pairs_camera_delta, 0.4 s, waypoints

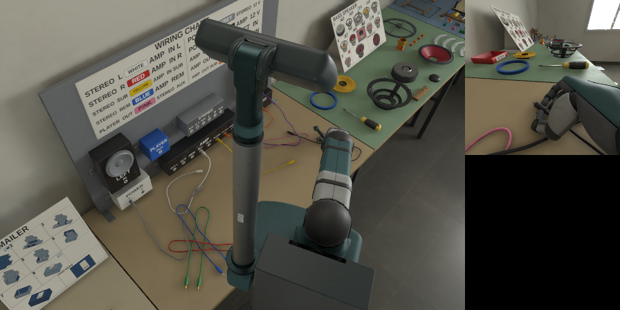R 417 -85 1797, -35 6 94, 85 -41 34, 5, tips 18 32 106, 18 60 108, 7 43 74. Base. Camera 1326, 0 -64 -77

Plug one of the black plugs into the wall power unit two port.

position x=+1 y=+1 z=+1 rotation rx=-0.1 ry=+0.0 rz=+0.1 grip=-5 thumb thumb_x=+0 thumb_y=+6 thumb_z=-3 index index_x=+1 index_y=-6 index_z=-2 middle middle_x=+0 middle_y=+0 middle_z=-2 | base forward=+0 left=+0 turn_left=+0.0
